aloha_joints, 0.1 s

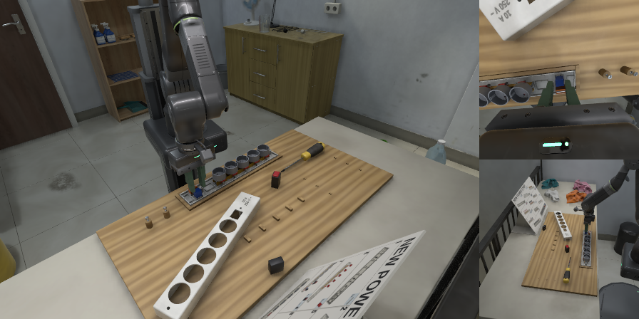R joints 8 33 105 0 41 -16, 444 -119 64, 0 0 -100, 14 -99 0, 23. Torso joints 424. Base. Camera 1012 -306 556, -71 41 -58, 52 86 -3
[0.137, 0.584, 1.835, -0.002, 0.723, -0.273, 0.21, 0.424, 0.000, 0.000, 0.000]

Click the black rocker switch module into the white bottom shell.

[0.063, 0.526, 1.805, -0.001, 0.812, 0.000, 0.28, 0.424, 0.000, 0.000, 0.000]
